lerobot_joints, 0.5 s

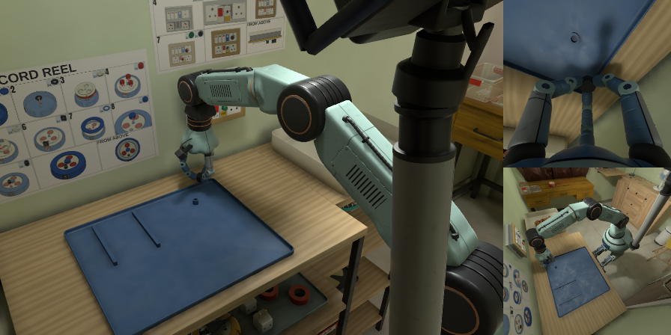R joints -7 43 52 -2 70 8, 641 72 53, 6 -1 -100, 100 -2 6, 19, tips 0 -16 146, 15 10 146, -15 9 145. Torso joints 149. Base. Camera -199 530 663, 68 -51 -53, -59 -81 1
{"j1.pos": -6.7, "j2.pos": 42.7, "j3.pos": 52.3, "j4.pos": -2.1, "j5.pos": 70.4, "j6.pos": 8.2, "grip.pos": 13, "thumb_x.pos": 0.0, "thumb_y.pos": -16.2, "thumb_z.pos": 146.0, "index_x.pos": 14.9, "index_y.pos": 9.6, "index_z.pos": 146.3, "middle_x.pos": -15.5, "middle_y.pos": 9.1, "middle_z.pos": 145.5, "t1.pos": 149.3, "forward.pos": 0.0, "left.pos": 0.0, "turn_left.pos": 0.0}

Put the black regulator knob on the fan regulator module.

{"j1.pos": -3.8, "j2.pos": 20.6, "j3.pos": 85.8, "j4.pos": -6.4, "j5.pos": 34.5, "j6.pos": 9.6, "grip.pos": 3, "thumb_x.pos": 0.0, "thumb_y.pos": 2.3, "thumb_z.pos": 136.0, "index_x.pos": -7.6, "index_y.pos": -6.9, "index_z.pos": 130.8, "middle_x.pos": 6.0, "middle_y.pos": -3.4, "middle_z.pos": 131.9, "t1.pos": 149.3, "forward.pos": 0.1, "left.pos": 0.0, "turn_left.pos": 0.0}
